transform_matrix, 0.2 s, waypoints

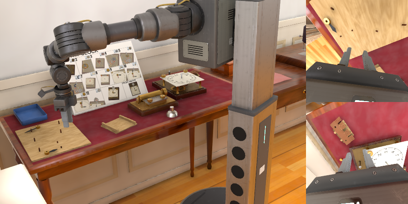R 450 -310 151, 0 -1 -100, -93 36 0, 35. L 418 540 90, 0 -1 -100, 56 -83 1, 35. Base. Camera -760 1301 738, 62 -68 -39, -75 -66 -5
right matrix: -0.364 -0.932 -0.001 0.450 -0.931 0.364 -0.009 -0.310 0.008 -0.003 -1.000 0.151; gripper: 0.035
left matrix: 0.831 0.557 0.001 0.418 0.557 -0.831 -0.006 0.540 -0.003 0.006 -1.000 0.090; gripper: 0.035
base: 0.000 0.000 0.000

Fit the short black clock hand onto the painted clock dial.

right matrix: -0.364 -0.931 -0.003 0.450 -0.931 0.364 -0.009 -0.310 0.009 0.000 -1.000 0.151
left matrix: 0.704 0.711 0.002 0.415 0.711 -0.704 -0.001 0.597 0.001 0.002 -1.000 0.083
